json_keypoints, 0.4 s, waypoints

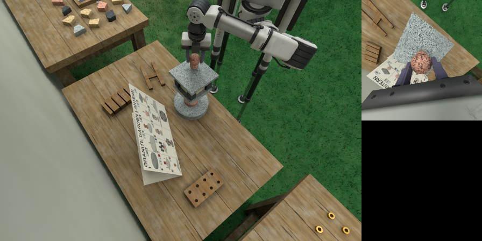R 532 -164 377, 1 0 -100, -32 95 0, 48. Base. Camera 1147 32 1042, -43 -18 -89, -39 92 0
{"arm": {"points": [531.2, -164.8, 496.5, 542.9, -196.6, 376.5, 521.4, -132.0, 376.6]}, "base": [0.0, 0.0, 0.000]}

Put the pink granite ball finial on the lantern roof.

{"arm": {"points": [530.5, -165.5, 486.4, 540.6, -192.8, 366.3, 522.0, -137.2, 366.4]}, "base": [-0.2, -0.1, 0.000]}
